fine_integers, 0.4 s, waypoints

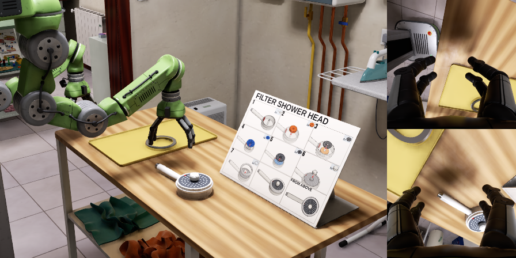R 464 -300 95, -1 -1 -100, 49 -87 1, 120, tips 18 -68 147, 18 68 147, -18 68 147, -18 -68 147. L 384 107 96, 0 -1 -100, 100 6 0, 62, tips 19 39 147, 18 -39 146, -18 -39 147, -18 39 147. Base. Camera -690 -1457 806, 68 63 -38, 67 -74 0
46445,-29970,9546,30283,7995,-139,11995,1832,-6775,14688,1842,6820,14711,-1842,6774,14654,-1842,-6781,14690,38425,10688,9649,21528,22784,-140,6172,1876,3878,14669,1842,-3894,14636,-1842,-3921,14659,-1842,3854,14654,0,0,0

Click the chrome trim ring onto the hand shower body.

46392,-30681,9316,30396,8007,-64,11981,1832,-6767,14691,1842,6813,14710,-1842,6772,14659,-1842,-6773,14696,38393,9981,9766,21579,22818,-16,6224,1874,3898,14671,1842,-3980,14696,-1842,-3924,14708,-1842,3884,14657,-102,-226,-18
